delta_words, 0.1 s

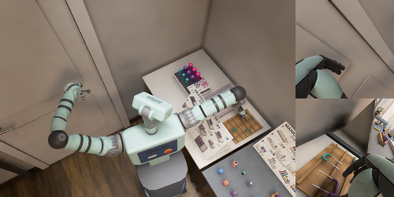R 566 1572 721, 23 97 9, 45 -3 -89, 29, tips 13 11 104, 13 68 105, 6 37 62. L -520 1203 746, 0 100 0, 32 0 -95, 81, tips 13 10 103, 18 -89 104, 3 -90 105. Base. Camera 1617, -7 87 49, 100 8 0

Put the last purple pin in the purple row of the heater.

R right 1 up 1 near 2 tipaway 1 ccw 2 tipright 1 close 1t500500500i500500500m500500500 L right 0 tipaway 0 B500500500
